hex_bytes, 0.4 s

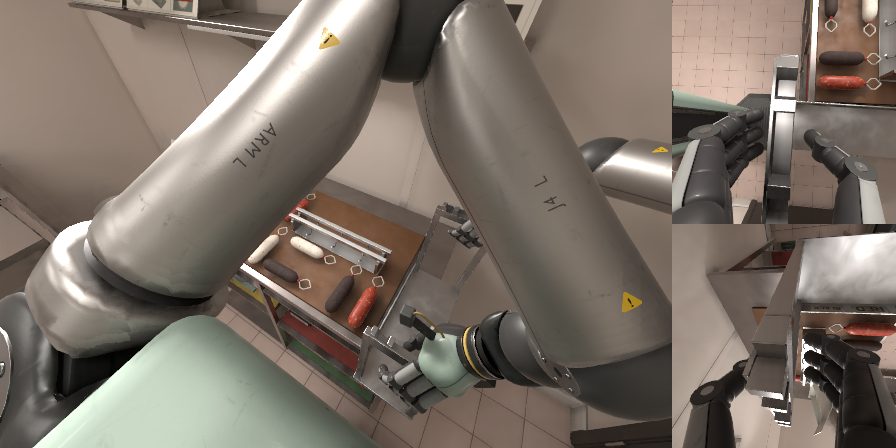R 330 476 447, -25 89 37, -55 18 -82, 46, tips 0 -32 145, 23 31 147, 0 31 147, -23 31 146. L 115 475 129, -40 90 17, 55 9 83, 46, tips 0 32 145, 23 -31 147, 0 -31 147, -23 -31 147. Base. Camera 1589, 0 72 69, 100 0 0

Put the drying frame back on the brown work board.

806805812800800800A4380080F8008007EB8018007EB8018008008007FB7FE810800800800A408007EE7FF80080D80080080D8008008137FB800800800
